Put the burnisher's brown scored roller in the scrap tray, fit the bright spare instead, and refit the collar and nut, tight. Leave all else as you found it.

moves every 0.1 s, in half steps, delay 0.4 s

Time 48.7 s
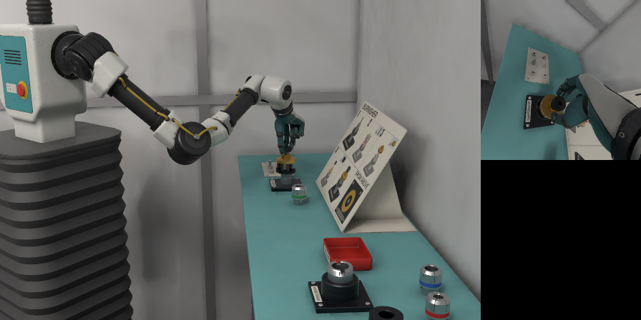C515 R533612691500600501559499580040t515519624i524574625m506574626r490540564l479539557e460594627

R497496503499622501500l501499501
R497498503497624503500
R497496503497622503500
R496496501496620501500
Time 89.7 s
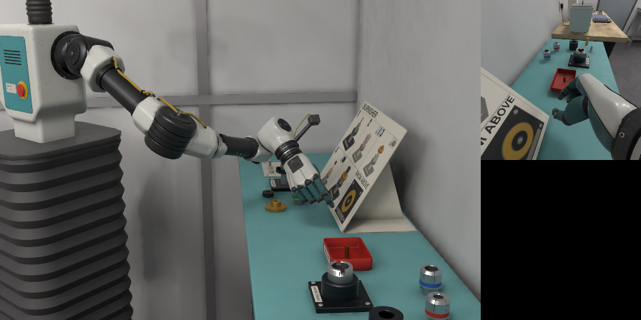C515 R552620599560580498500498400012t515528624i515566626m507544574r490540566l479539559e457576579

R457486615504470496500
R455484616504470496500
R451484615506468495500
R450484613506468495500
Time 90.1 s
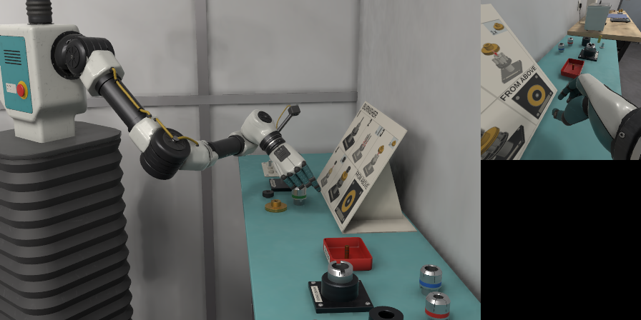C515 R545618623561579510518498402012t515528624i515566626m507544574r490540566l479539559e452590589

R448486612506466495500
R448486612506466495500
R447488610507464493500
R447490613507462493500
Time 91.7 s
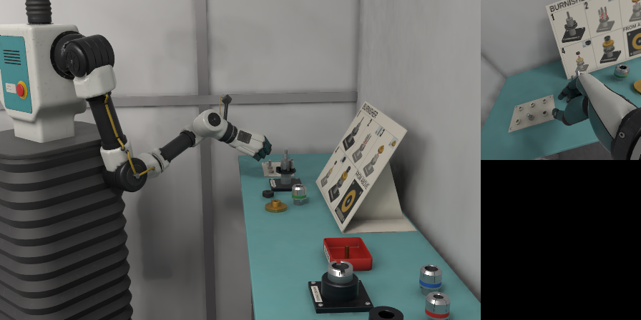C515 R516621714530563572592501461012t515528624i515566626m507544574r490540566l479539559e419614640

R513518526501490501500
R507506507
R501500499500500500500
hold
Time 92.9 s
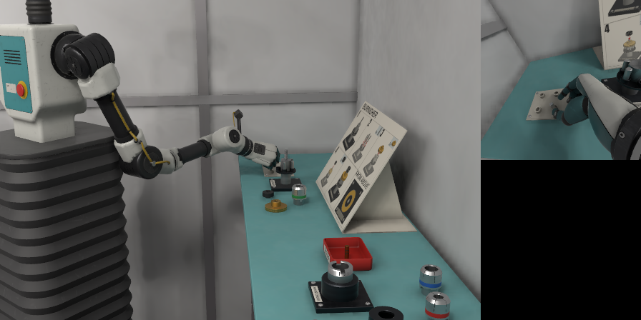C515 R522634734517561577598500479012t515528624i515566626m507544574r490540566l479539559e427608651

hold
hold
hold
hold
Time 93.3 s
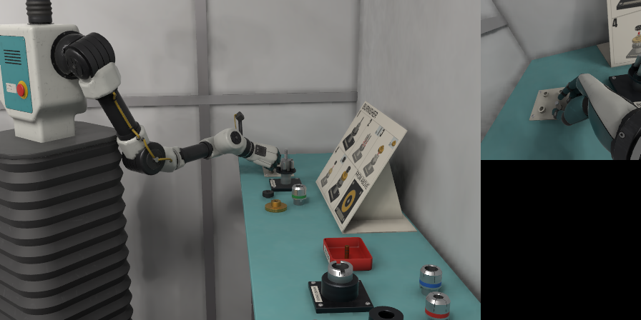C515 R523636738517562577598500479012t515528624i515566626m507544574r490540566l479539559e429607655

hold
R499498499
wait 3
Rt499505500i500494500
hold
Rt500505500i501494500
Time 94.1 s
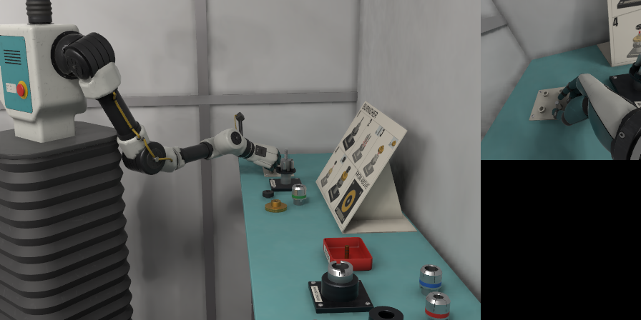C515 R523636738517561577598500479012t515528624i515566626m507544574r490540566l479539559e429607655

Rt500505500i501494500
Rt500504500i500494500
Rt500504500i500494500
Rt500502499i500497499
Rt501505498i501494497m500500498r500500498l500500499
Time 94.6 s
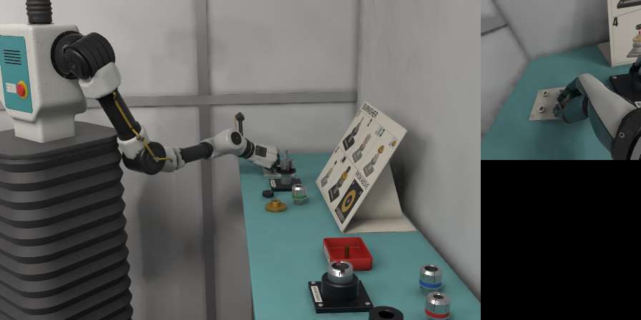C515 R523636738517561577598500479004t515533624i516560626m507544574r490540566l479539559e429607655

Rm500500497r500500497l500500497
Rt501507498i501493498m500500497
Ri501494499m500500497r500500497l500500498
Rm500500497r500500497l500501498
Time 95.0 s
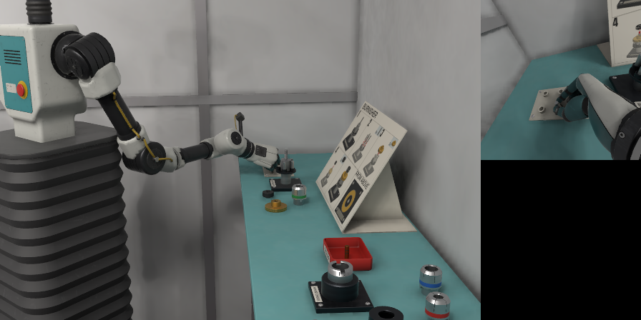C515 R523636738517561577598500479001t515535625i516556626m507544574r490540566l479539559e429607655

hold
R497494500i501493498m500500498r500501498
R497484500
R497472500
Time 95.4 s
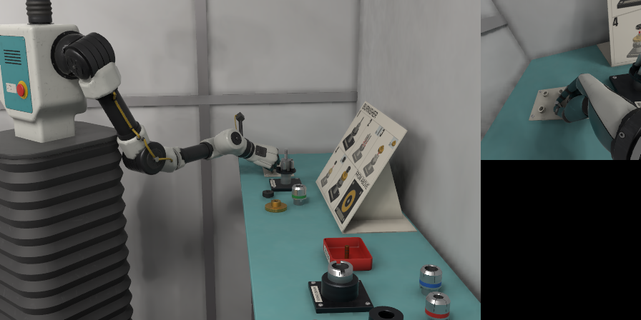C515 R523636738517562577598500479000t515535624i516556626m507544570r490540562l478540556e429607655

R497464500
R496466498
R496476498
hold
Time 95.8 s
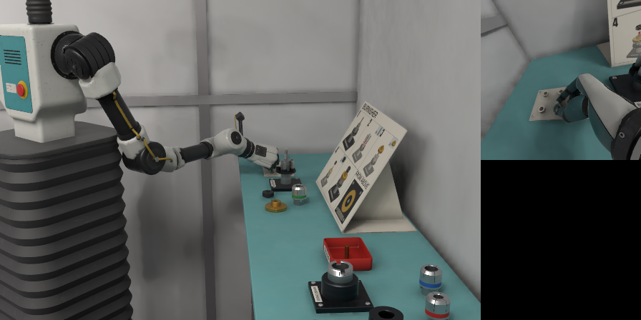C515 R523635738517561577598500479000t515535624i516556626m507544568r490541560l478540555e429607655

hold
hold
R495492483497510500500
R490486463496524501500
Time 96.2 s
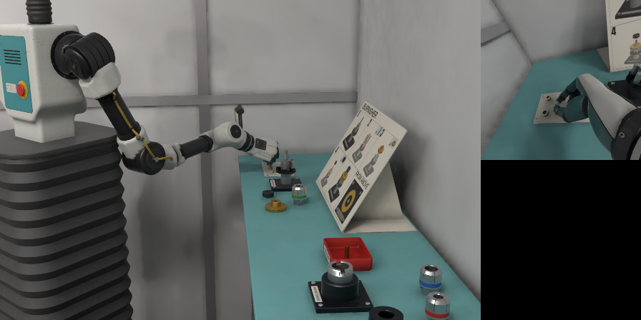C515 R523630737517561577598500479000t515535624i516556626m507544568r490541560l478540555e428607655

R482478434494540500500
R477470414494554500500
R475462397496564498500
R475458395499570499500
R476458396503572497500
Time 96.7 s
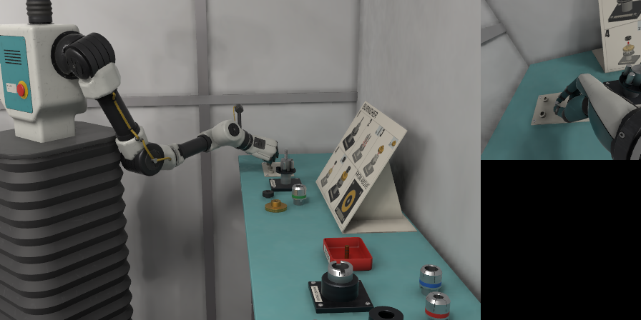C515 R522629733524563574595500469000t515535624i516556626m507544568r490541560l478540555e425609653

R477458403504572496500
R483464415504570496500
R491468426503570497500
R500478445501572499500
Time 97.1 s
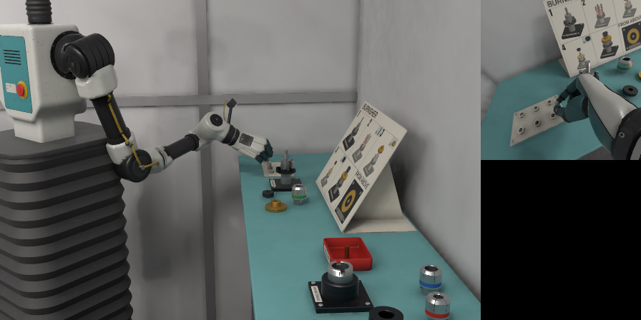C515 R519622712552564556574499433000t515535624i516556626m507544568r490541560l478540555e417611651

R511488465501568499500
R525504485500552500500
R538514497500534500500
R538518500500518500500
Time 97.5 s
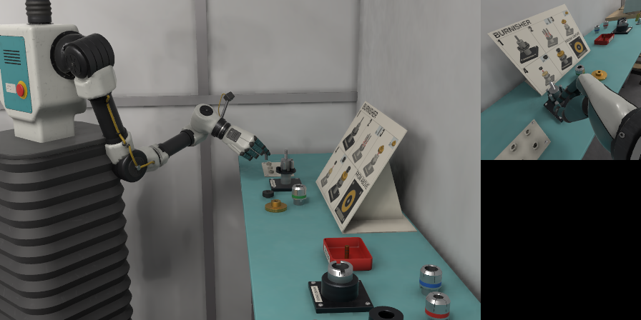C515 R517616695573562529536500407000t515535624i516556626m507544568r490541560l478540555e418610655

R530514499
R514506498
R503500500
hold
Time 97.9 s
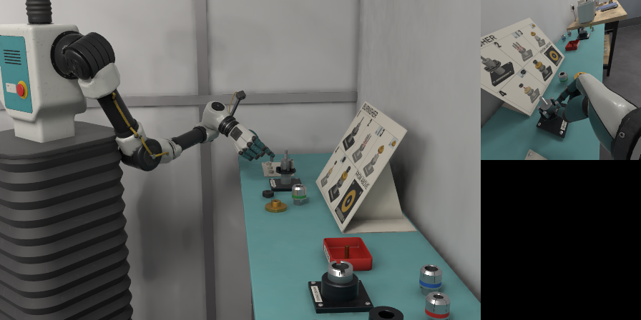C515 R523618691579561504505500400000t515535624i516556626m507544568r490541560l478540555e429604662

hold
hold
hold
R497500500
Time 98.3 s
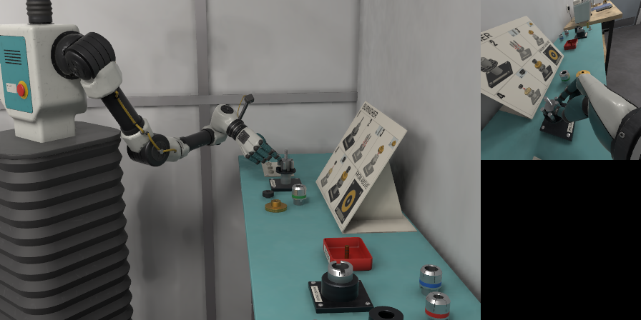C515 R526619691579561503504500400000t515535624i516556626m507544568r490541560l478540555e431603662

R497506500
R497510500
R497510500
R497510500
R497508500
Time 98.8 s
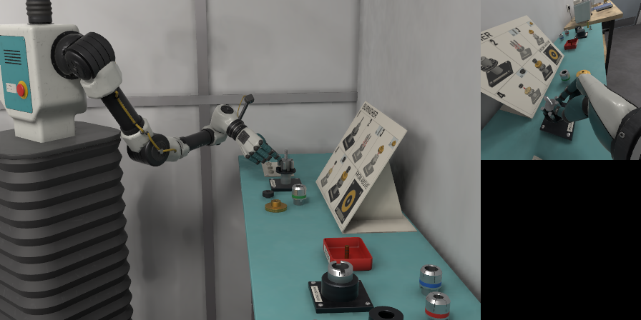C515 R526620691579561503504500400000t515535624i516556626m507544568r490541560l478540555e431603662

R497504500
hold
hold
Rt500504499i501495498
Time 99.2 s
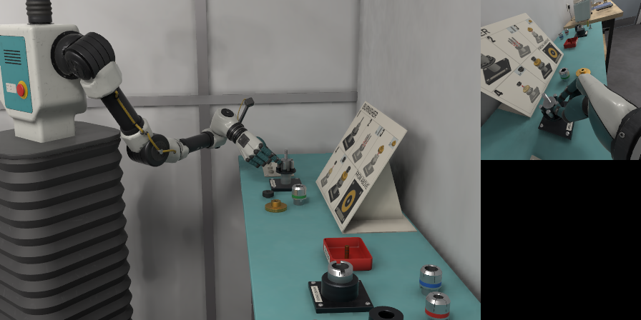C515 R526623691579561503504500400000t515535624i516556626m507544568r490541560l478540555e431603662

Rt500501500i500498500
Rt500499500i500501500
Rt500497500i499503500
Rt500495500i499505500
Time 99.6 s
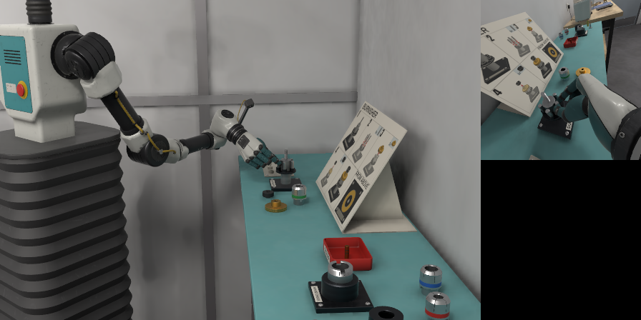C515 R526623691579561503504500400000t515535624i516556626m507544568r490541560l478540555e431603662

Rt500492500i499510499m500500502r500500502l500500502
Rt500496500i499507499r500499503l501499503
R497496500t501499500m500501503r500498503
Ri500501500m500500502r500499503l501499503
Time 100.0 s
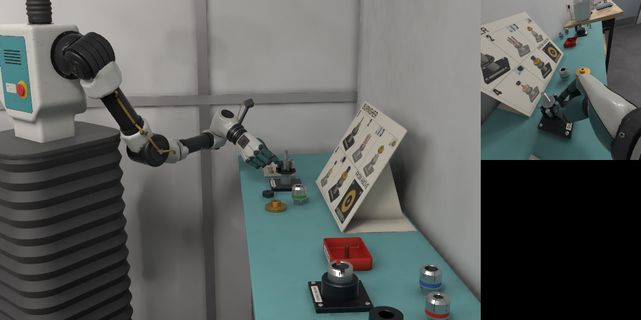C515 R526623691579561503504500400004t515532624i516558626m507544568r490541560l478540555e431603662

Rt500501500m500500502l500500502
Rm499500502
Ri500499500r500501501l500500501
Rm500500502
hold
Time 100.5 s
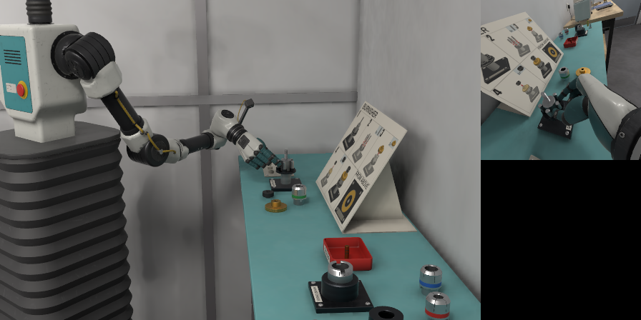C515 R526623691579561503504500400011t515529624i515565625m507544572r490540565l479539559e431603662

R489492500t500491500i500509500
R476482498m500499501
R459474486500496500500
R446470466503488500500
R448480433504478502500
R468500401501468501500
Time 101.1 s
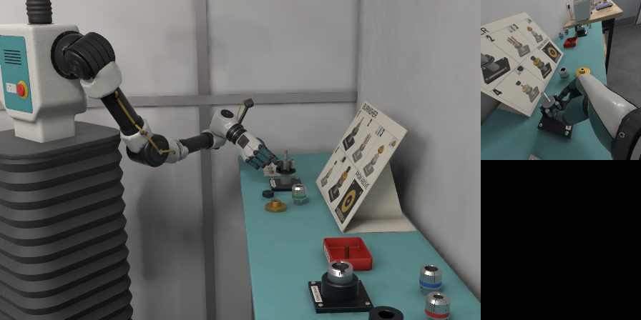C515 R525622691579561503504501400020t515523624i515571626m507544574r490540566l479539560e429604662

R488520379499464501500
R502528374497464500500
R507532376497464500500
R507534379497466500500
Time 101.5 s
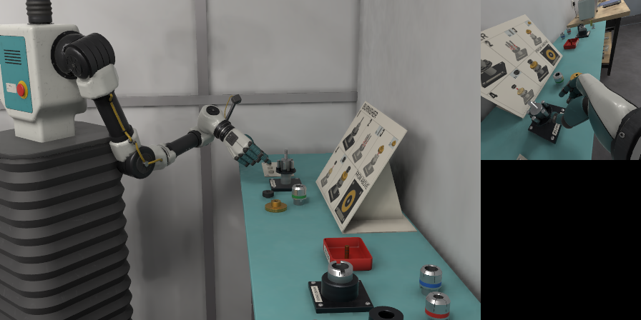C515 R516619680577562515517503402024t515520624i515574625m506543574r490540566l479539560e419612647

R502532385497468500500
R496530391497470500500
R493526411497474500500
R492518436500482500500
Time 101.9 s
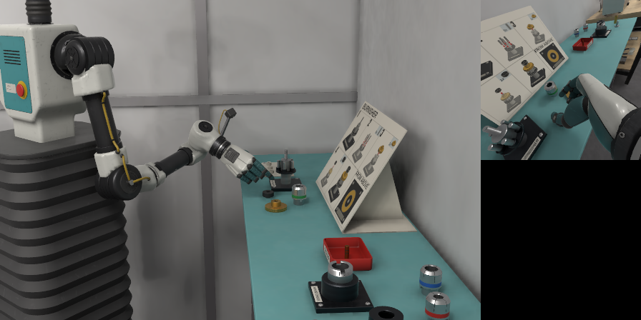C515 R517626656571563532541501409024t515520624i515574625m506543574r490540566l479539560e417614610

R494510464500490500500
R498502486
hold
hold
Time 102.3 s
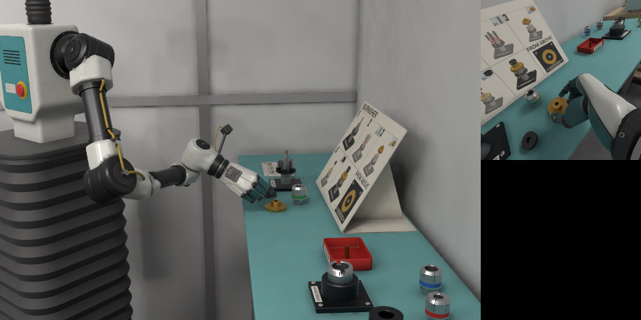C515 R516632639564563544556500417024t515520624i515574625m506543574r490540566l479539560e422598577

hold
hold
hold
R503500503
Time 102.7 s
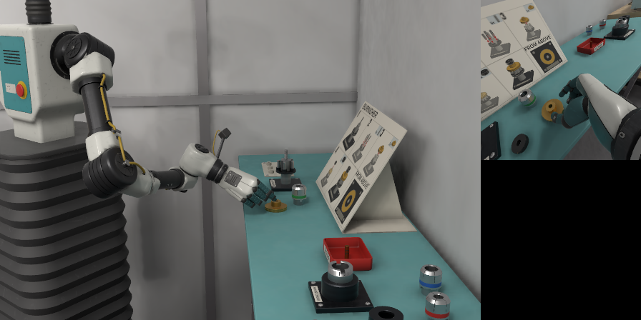C515 R516632637563563545558500418024t515520624i515574625m506543574r490540566l479539560e423594573

hold
hold
R500498503
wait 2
R508506509
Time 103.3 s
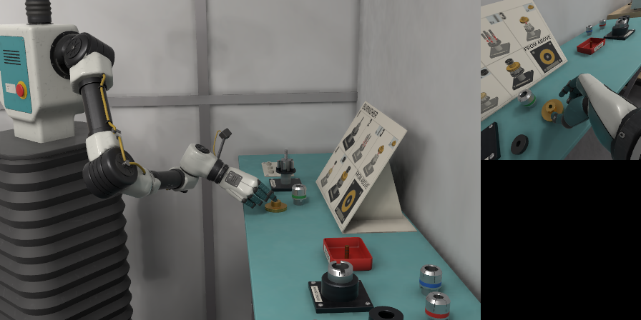C515 R516632637564563545558500418024t515520624i515574625m506543574r490540566l479539560e423594574

R517514515
R521518519
R521518519
R518516516
R515512513
R508506509
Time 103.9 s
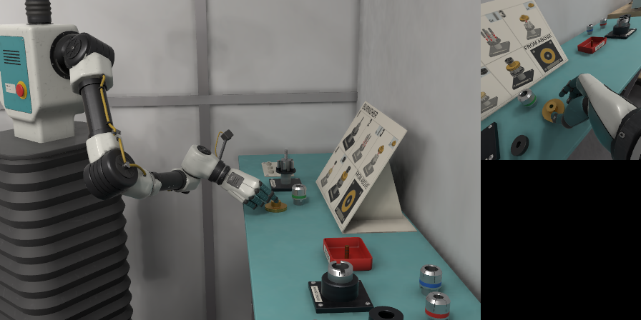C515 R518635638564563545557500418024t515520624i515574625m506543574r490540566l479539560e423598577

hold
hold
R499498501
hold
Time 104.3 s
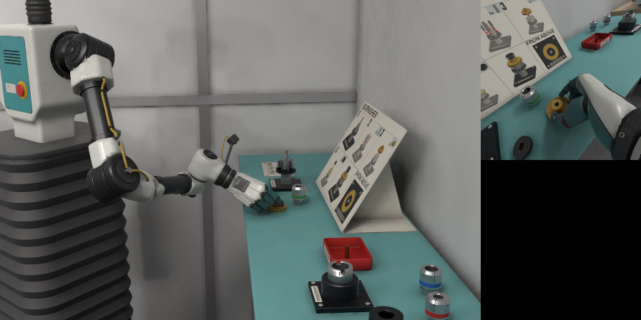C515 R522638640564563545557500418024t515520624i515574625m506543574r490540566l479539560e423601582

Rt500513500i500488500
hold
Rt500509500i500491500
Rt501504498i501496498m500500499l500500499
Rt501511496i502489496m500500497r500500497l500500497
Rt502519493i503481493l501500497
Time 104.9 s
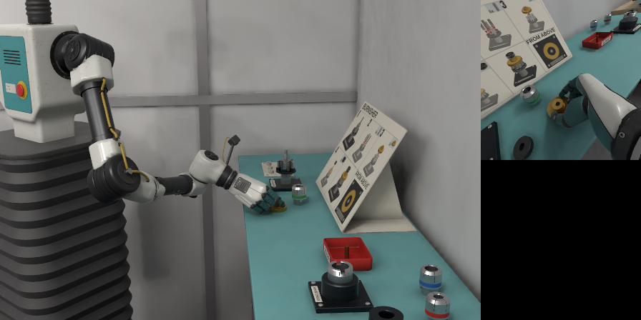C515 R522638641564563545557500418015t515525625i515568626m506543574r490540566l479539560e423601582

Rt501513496i502488496m500500497r500500497
Rt500507498i500494498m500500497r500500497l501501498
Rm500500497l501500498
Ri501493498m500500497r500500497l500500498
